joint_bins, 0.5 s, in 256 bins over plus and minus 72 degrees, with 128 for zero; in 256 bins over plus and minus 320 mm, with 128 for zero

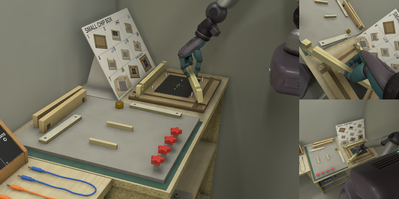R joints 63 49 38 116 -31 10 -32, 435 -143 117, -18 -8 -98, 90 39 -19, 5, tips 15 32 124, 16 60 125, 7 45 63, -10 43 56, -22 42 51. Torso joints 844. Base. Camera 134 1229 630, 29 -87 -41, -94 -34 4

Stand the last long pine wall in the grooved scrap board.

127 134 108 120 134 122 139 0 128 128 128 128 128 128 128 128 128 128 128 128 128 128 128 128 128 128 128
